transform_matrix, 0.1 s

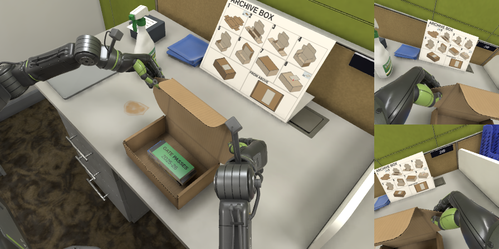R 596 -176 183, 25 74 -63, 90 -41 -12, 0, tips 15 40 124, 21 53 125, 4 54 126, -13 55 123, -27 51 109. L 602 127 184, 21 -75 -63, -93 -36 12, 0, tips 15 -38 124, 21 -52 125, 3 -53 125, -13 -54 122, -28 -50 109. Base. Camera 199 -419 781, 45 47 -76, 73 -68 1
right matrix: 0.349 0.903 0.250 0.596 0.537 -0.411 0.737 -0.176 0.768 -0.123 -0.628 0.183; gripper: 0.000; thumb: 0.015 0.040 0.124; index: 0.021 0.053 0.125; middle: 0.004 0.054 0.126; ring: -0.013 0.055 0.123; little: -0.027 0.051 0.109
left matrix: 0.316 -0.925 0.210 0.602 -0.559 -0.361 -0.746 0.127 0.766 0.118 -0.631 0.184; gripper: 0.000; thumb: 0.015 -0.038 0.124; index: 0.021 -0.052 0.125; middle: 0.003 -0.053 0.125; ring: -0.013 -0.054 0.122; little: -0.028 -0.050 0.109
base: 0.000 0.000 0.000

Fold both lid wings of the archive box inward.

right matrix: 0.413 0.846 0.337 0.590 0.499 -0.520 0.693 -0.173 0.762 -0.118 -0.637 0.184; thumb: 0.016 0.053 0.120; index: 0.020 0.049 0.123; middle: 0.004 0.051 0.123; ring: -0.012 0.049 0.120
left matrix: 0.388 -0.870 0.305 0.596 -0.523 -0.480 -0.705 0.124 0.759 0.114 -0.641 0.185; thumb: 0.017 -0.050 0.120; index: 0.020 -0.047 0.123; middle: 0.004 -0.048 0.123; ring: -0.012 -0.049 0.120
